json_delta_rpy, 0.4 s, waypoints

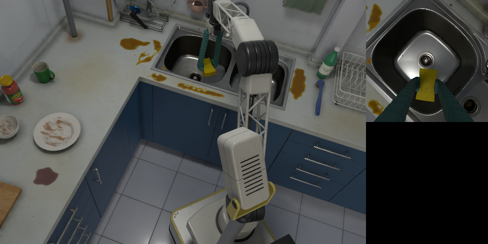R 860 -218 838, 0 0 -100, -15 -99 0, 52. Camera -282 599 2258, 48 -30 -82, -43 -90 7

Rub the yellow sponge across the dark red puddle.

{"arm": {"position": {"x": -5.2, "y": 33.4, "z": 48.0}, "rotation": {"roll": -0.1, "pitch": 0.5, "yaw": 0.0}, "grip": 0.23}}
